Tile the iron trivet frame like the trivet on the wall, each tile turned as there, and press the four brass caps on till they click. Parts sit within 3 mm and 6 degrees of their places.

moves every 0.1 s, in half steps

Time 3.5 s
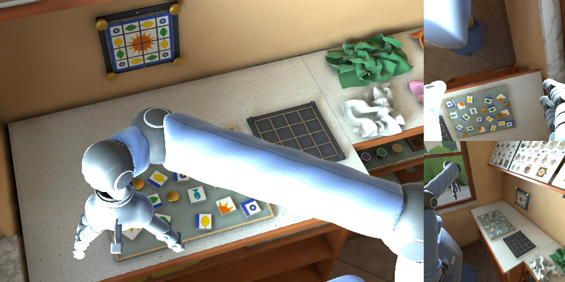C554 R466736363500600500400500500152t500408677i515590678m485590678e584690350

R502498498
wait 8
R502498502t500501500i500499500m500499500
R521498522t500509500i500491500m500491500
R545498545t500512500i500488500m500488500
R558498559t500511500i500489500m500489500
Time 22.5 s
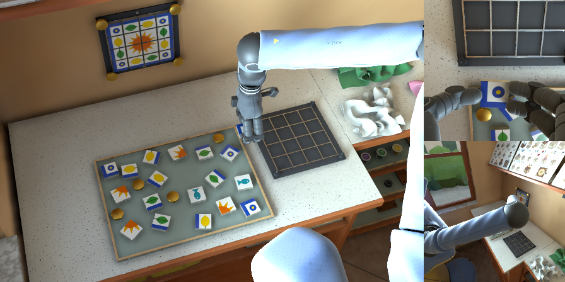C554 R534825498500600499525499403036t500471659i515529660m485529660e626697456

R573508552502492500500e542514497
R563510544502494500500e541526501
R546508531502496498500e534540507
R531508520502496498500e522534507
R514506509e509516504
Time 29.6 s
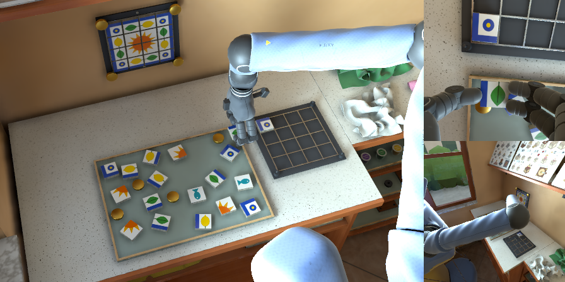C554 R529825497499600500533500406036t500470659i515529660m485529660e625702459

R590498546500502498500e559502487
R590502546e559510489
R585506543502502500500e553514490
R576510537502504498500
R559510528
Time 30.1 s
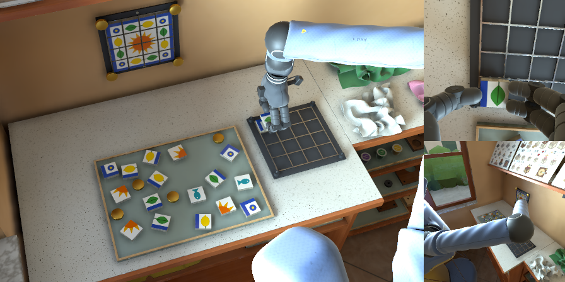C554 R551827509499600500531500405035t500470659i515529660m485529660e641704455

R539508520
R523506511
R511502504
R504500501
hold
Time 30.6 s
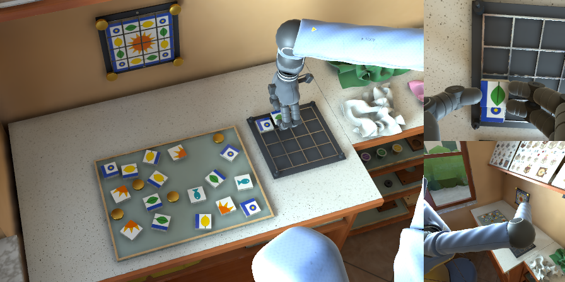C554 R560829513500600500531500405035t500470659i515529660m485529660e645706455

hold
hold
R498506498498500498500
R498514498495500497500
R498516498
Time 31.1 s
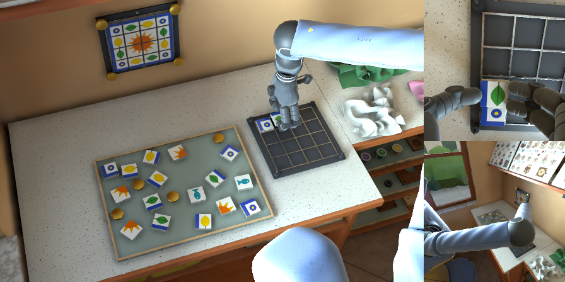C554 R560832514502600498531498405035t500470659i515529660m485529660e643707456

R499514496
R499508496
R499504496
hold
R498498498
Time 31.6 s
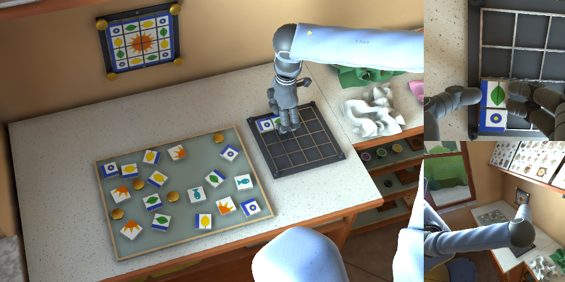C554 R560835513502600498531497405035t500470659i515529660m485529660e642709456

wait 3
Rt500504498i500497499m500497499
R500494498t500500499i500499500m500499500
R499488496t500498500i500502500m500502500
R496482493t500497500i500503500m500503500e492492500
R487474480500492500500t500495500i500505500m500505500
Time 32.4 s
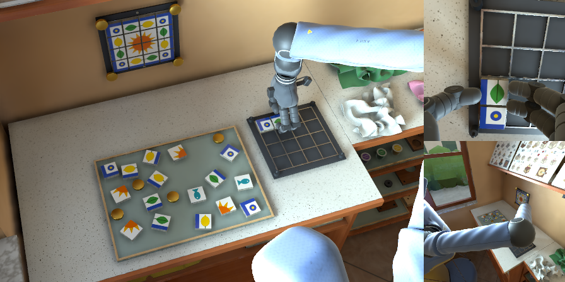C554 R559833513502600498531498405038t500469659i515530660m485530660e642707456

R476466464500482500500
R463466443500474500500t500498500i500502500m500502500
R451472425500470500500
R445482416500468500500e479480498
R445490416500468500500e475482499
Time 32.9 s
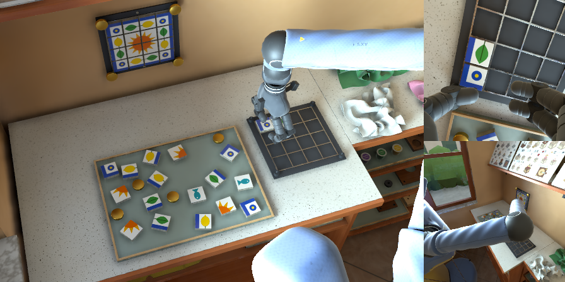C554 R549826497502600499553498415045t500466659i515533660m485533660e639700454

R445492416500470500500e474486502
R445492416498470500500e472490504
R445490416498470500500e470490504
R444492414498470502500e466490503
R445492416498468502500e464488504
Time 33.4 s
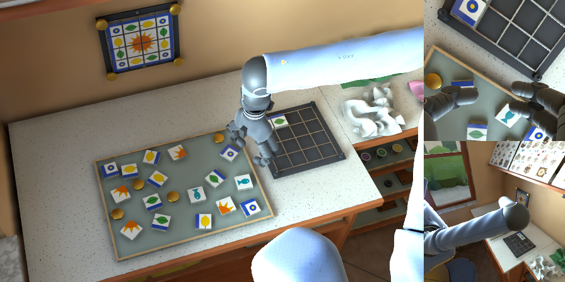C554 R533824474502600500576499434045t500466659i515533660m485533660e630695454

R445492416498468500500e458488505
R445492416498470500500e454490504
R443492416498470502500e454492504
R445494416498470502500e450494505
R445500416498470500500e444494506
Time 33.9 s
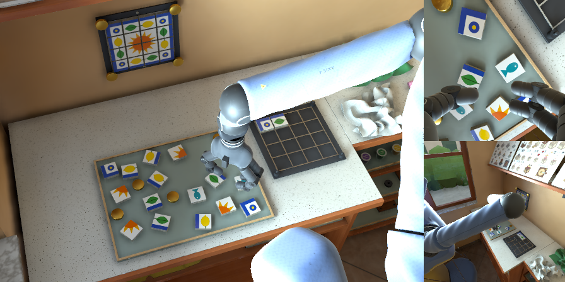C554 R520823453501600501590499457045t500466659i515533660m485533660e616690455

R445506418500468500500e438496505
R446508420500468502500e437500503
R451512427498470502500e442504505
R460514437498470500500
R471514453498476500500
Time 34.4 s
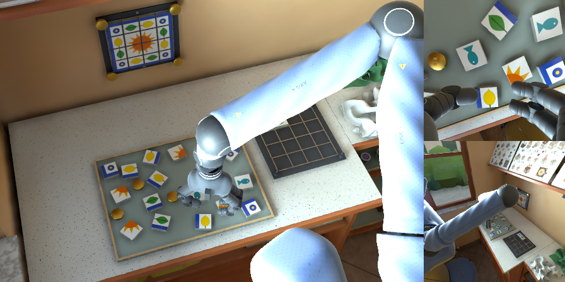C554 R504826431501600501599499489045t500466659i515533660m485533660e597689455

R481512467498482502500
R490506482498488502500
R494502491
R497500495500498500500
R497498497
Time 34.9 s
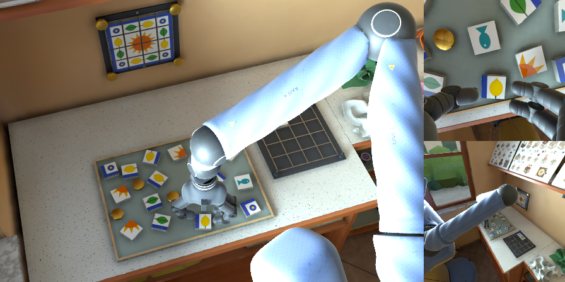C554 R502829426500600500600500499045t500466659i515533660m485533660e592691456

hold
hold
R498514498
R496528499
R498528498
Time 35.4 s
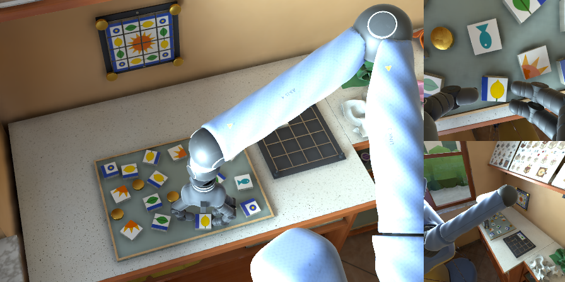C554 R501832426500600500600500499045t500466659i515533660m485533660e591693457

R500520498
R500510498
R499504496
hold
hold
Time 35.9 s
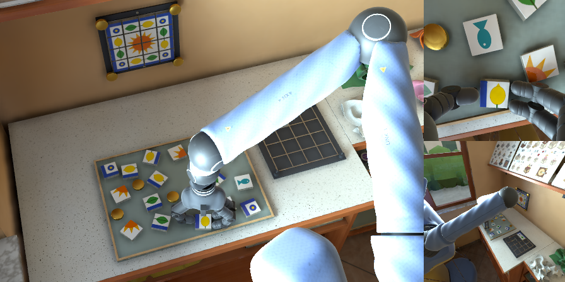C554 R501835426500600500600500499045t500466659i515533660m485533660e590695458

hold
Rt500503500i500495500m500495500
hold
Rt500506500i500495500m500495500
Rt500505500i500495500m500495500
Rt500500499i500499499m500499499
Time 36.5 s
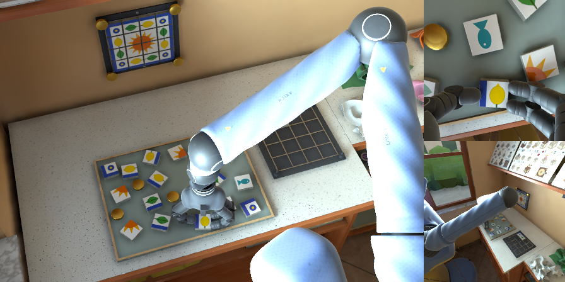C554 R501835426500600500600500499037t500469659i515529661m485529661e590695458

R500500498t500502498i500497498m500497498
R500494498e503496497
R500480500t500504499m500497499e509486494
R506470507500506500500i500498500m500498500e523484495
R517468523500516500500i500497500e540486495
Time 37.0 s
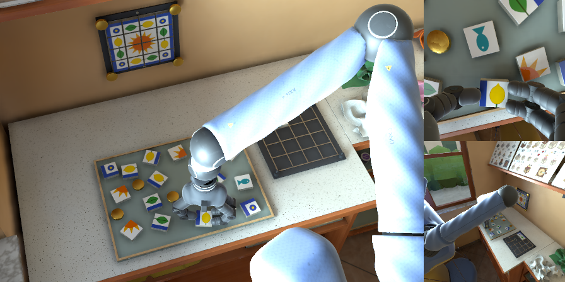C554 R502831428500600500600500496036t500469658i515528660m485528660e592692457

R535472546500522500500t500504498m500497499
R551476567500528500500t500505498i500495499m500496499
R563482580500530500500
R565488584500530500500t500506498i500494498m500494498e589510497
R563492582500532498500e579508495
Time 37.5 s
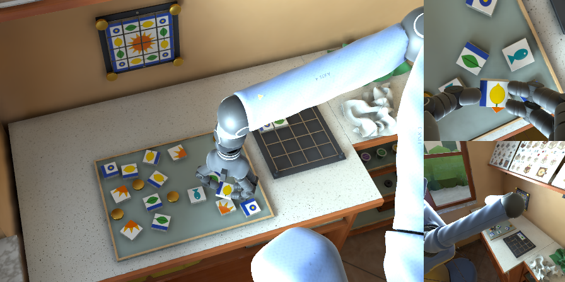C554 R518826448499600499595501469035t500469659i515528660m485528660e615692456

R563492580502532498500t500508497i500493497e572510494
R563492582502530500500e570514493
R564492584502530500500e568514491
R565492584502532498500e559514491
R565492582502532498500e558516492
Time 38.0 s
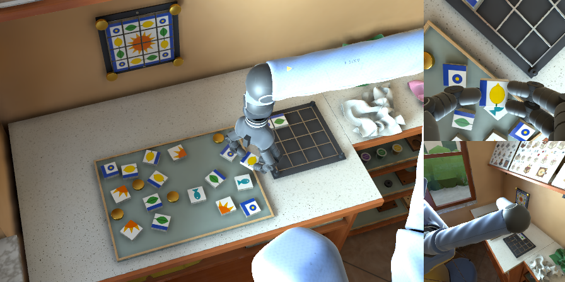C554 R537825472500600499581500441035t500469659i515527660m485527660e634695454

R563492582502530500500e551516491
R564492584502530500500e545514492
R563494582502532498500e538516494
R563496580502532498500e532516495
R563502582502530500500e528520498
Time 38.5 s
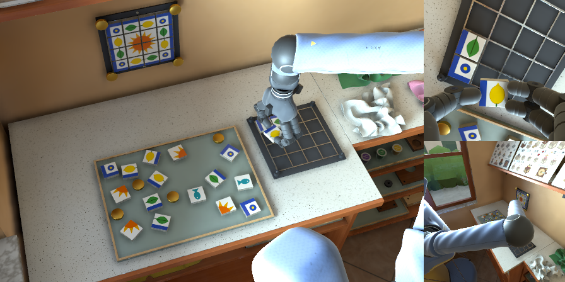C554 R555824496500600499560499420035t500469659i515527660m485527660e646699451

R563504582502530500500
R557510575502532498500
R551514567502532498500
R540514553504528499500
R526512535504520499500
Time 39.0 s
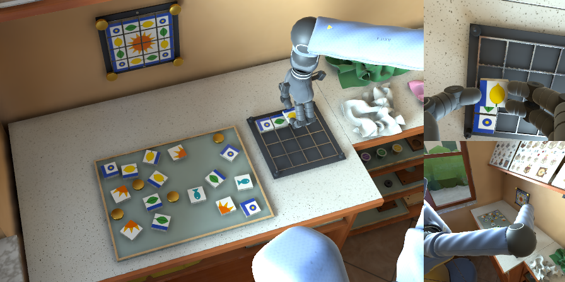C554 R569828514500600499537499407035t500469659i515527660m485527660e652706451

R514506519502514500500
R506502509502508500500
R503500503502504500500
hold
hold
hold
